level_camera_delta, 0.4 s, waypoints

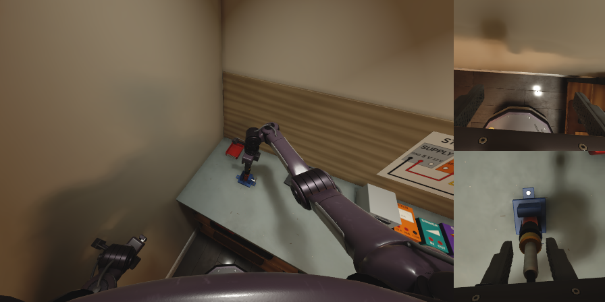R 115 667 483, 0 100 0, 44 0 90, 40. L -366 710 93, -31 93 17, 48 0 88, 110. Base. Camera 822, 0 75 66, 100 0 0

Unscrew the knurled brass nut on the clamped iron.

R500501500500601500500 L500500500 B500500500
